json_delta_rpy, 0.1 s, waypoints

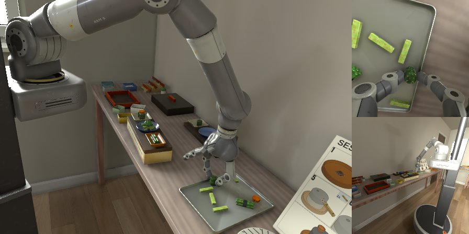R 458 -386 37, 1 8 -100, 11 99 8, 22, tips 0 -24 176, 30 124 157, 0 22 179, -30 125 157. Base. Camera -198 -781 580, 67 62 -40, 70 -70 9

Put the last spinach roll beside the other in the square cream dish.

{"arm": {"position": {"x": 0.0, "y": 0.1, "z": 0.0}, "grip": 0.05, "thumb": {"thumb_x": 0.0, "thumb_y": 1.8, "thumb_z": -0.3}, "index": {"index_x": 0.0, "index_y": -3.5, "index_z": 3.5}, "middle": {"middle_x": 0.0, "middle_y": -4.1, "middle_z": -2.1}, "ring": {"ring_x": 0.0, "ring_y": -3.0, "ring_z": 3.0}}, "base": {"forward": -0.1, "left": 0.0, "turn_left": -0.1}}
